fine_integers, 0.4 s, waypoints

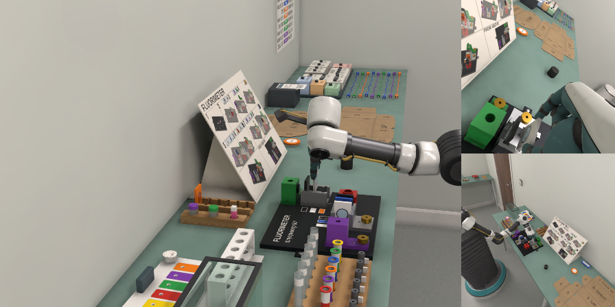R 439 -505 95, 7 -15 -99, -37 -92 11, 22, tips 15 21 125, 15 71 125, 6 45 63, -10 42 56, -22 42 51. Base. Camera 734 953 670, -5 -94 -34, -100 6 -3
43949,-50518,9526,29541,-5578,1513,2189,1508,2101,12453,1486,7091,12539,639,4488,6284,-971,4189,5590,-2196,4191,5055,0,0,0

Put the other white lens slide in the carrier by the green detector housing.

43700,-51127,9227,30437,-5850,1923,630,1611,3345,12234,1621,5919,12351,640,4491,6275,-981,4207,5578,-2165,4193,5043,-9,8,0
